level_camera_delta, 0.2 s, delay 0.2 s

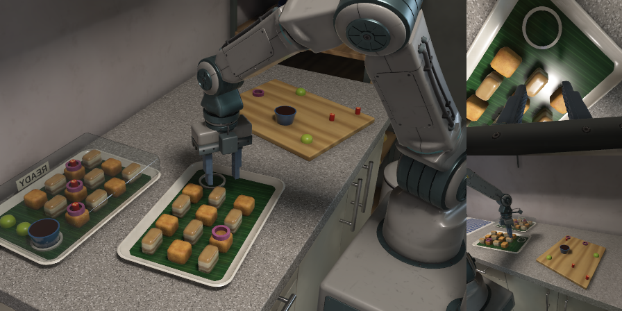R -22 609 890, 0 100 0, 93 0 37, 47. Camera 682, 0 53 85, 100 0 0

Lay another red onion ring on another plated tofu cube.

R500500606500500500500
